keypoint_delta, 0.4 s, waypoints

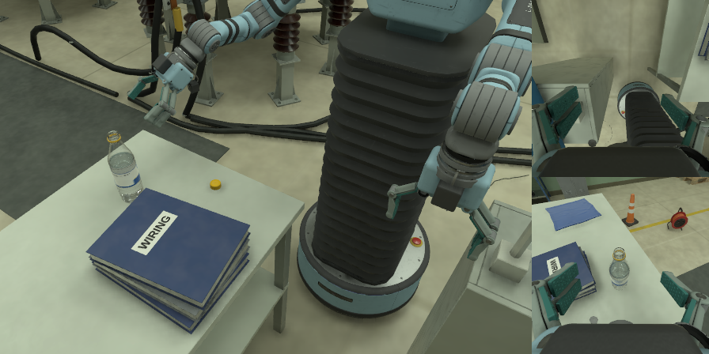R -301 556 810, -68 57 -46, -56 0 83, 120. L 263 513 407, 0 100 0, -84 0 54, 120. Camera 804, 0 69 72, 100 0 0

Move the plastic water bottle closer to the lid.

R500577500 L500577500500499500500500500
